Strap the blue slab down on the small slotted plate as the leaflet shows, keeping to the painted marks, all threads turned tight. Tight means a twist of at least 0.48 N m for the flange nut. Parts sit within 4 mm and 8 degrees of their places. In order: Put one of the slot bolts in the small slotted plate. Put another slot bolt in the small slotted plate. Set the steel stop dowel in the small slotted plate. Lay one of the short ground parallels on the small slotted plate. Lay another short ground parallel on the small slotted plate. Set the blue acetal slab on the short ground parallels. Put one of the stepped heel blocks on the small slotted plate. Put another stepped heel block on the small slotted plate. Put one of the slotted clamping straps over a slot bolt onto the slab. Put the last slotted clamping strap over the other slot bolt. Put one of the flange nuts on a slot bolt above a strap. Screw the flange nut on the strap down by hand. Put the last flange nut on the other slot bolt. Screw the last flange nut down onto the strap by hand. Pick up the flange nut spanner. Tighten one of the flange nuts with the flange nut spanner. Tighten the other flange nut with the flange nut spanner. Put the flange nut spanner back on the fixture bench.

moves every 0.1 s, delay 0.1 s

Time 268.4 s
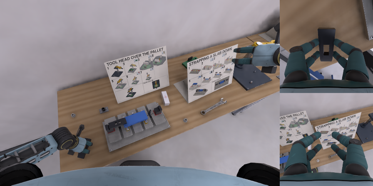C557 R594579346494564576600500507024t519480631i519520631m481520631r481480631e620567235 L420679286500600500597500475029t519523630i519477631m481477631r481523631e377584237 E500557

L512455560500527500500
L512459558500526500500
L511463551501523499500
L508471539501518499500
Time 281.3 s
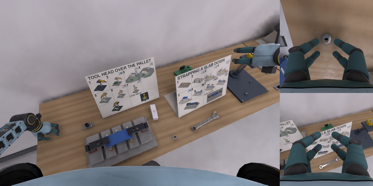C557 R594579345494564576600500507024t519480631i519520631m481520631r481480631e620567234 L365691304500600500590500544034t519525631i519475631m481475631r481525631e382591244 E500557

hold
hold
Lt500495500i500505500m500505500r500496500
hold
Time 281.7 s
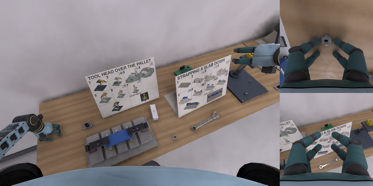C557 R594579345494564576600500507024t519480631i519520631m481520631r481480631e620567234 L365692304499600500590501544032t519524631i519476631m481476631r481525631e383592245 E500557

Lt500495500i500505500m500505500r500496500
Lt500495500i500505500m500505500r500496500
Lt500496500i500505500m500505500r500496500
Lt500495500i500505500m500505500r500496500
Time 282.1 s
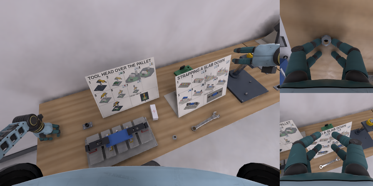C557 R594579345494564576600500507024t519480631i519520631m481520631r481480631e620567234 L365692304499600500590501544019t519518631i519482631m481482631r481520631e383592245 E500557

Lt500496500i500505500m500505500r500496500
L500499499t500501500i500501500m500505500r500496500
Lt500501500i500500499m500505500r500496501
Lm500505500r500496501
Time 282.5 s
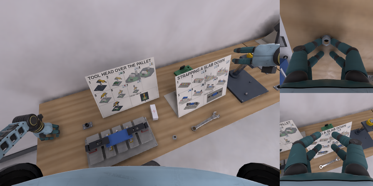C557 R594579345494564576600500507024t519480631i519520631m481520631r481480631e620567234 L365692304499600500590501544018t519517631i519483631m481488631r481515631e382592245 E500557

Lm500505500r500496500
Lm500505500r500494500
Li500499500m500505500r500494500
Lr500495500
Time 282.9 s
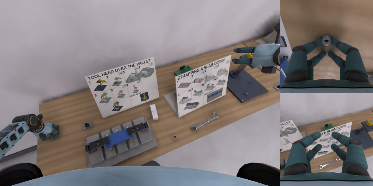C557 R594579345494564576600500507024t519480631i519520631m481520631r481480631e620567234 L365692304499600500590501544018t519517631i519483631m481493631r481509631e382591245 E500557

Lt500499500m500501500
Lt500489496i500515495m500514493r500485493
Lt500480491i500529486m500527482r500473482
Lt500475486i500537477m500535472r500465473
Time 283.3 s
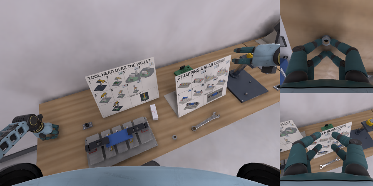C557 R594579345494564576600500507024t519480631i519520631m481520631r481480631e620567234 L365692304499600500590501544013t519514630i519485630m481496631r481506631e382591245 E500557

Lt500476487i500535478m500534473
hold
Lt500478488i500536477
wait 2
L500492499
L500484499
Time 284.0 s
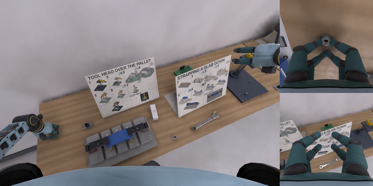C557 R594579345494564576600500507024t519480631i519520631m481520631r481480631e620567234 L365692304499600500590501544012t519513629i519485630m481496630r481506630e382591245 E500557

L499471499500503500500
L499462499500506500500e480469491
L500457499500512501500
L501457499499517501500
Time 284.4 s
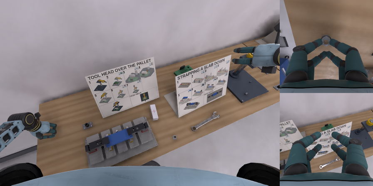C557 R594579345494564576600500507024t519480631i519520631m481520631r481480631e620567234 L364683304499600500591501541012t519513629i519485630m481496630r481506630e377583241 E500557

L502465499499518501500
L501474499499515500500
L501485499
hold
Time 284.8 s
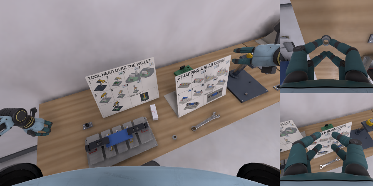C557 R594579345494564576600500507024t519480631i519520631m481520631r481480631e620567234 L364672304497600500597503524012t519513629i519485630m481496630r481506630e372574241 E500557

L500497499500502500500
L500499498
hold
hold
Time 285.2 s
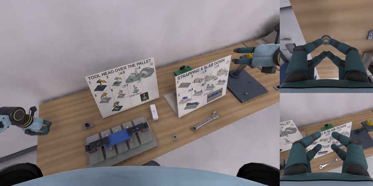C557 R594579345494564576600500507024t519480631i519520631m481520631r481480631e620567234 L365671304497600500598502521012t519513629i519485630m481496630r481506630e372573241 E500557

hold
B499499504
B496494516
B492488533
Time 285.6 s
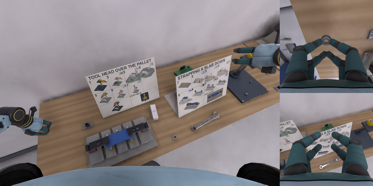C557 R594579345494564576600500507024t519480631i519520631m481520631r481480631e621567234 L365672303498600500598502521012t519513629i519485630m481496630r481506630e372573240 E500557

B488482549
Lt500478489i500536476 B486478561
B484475568
B484474571
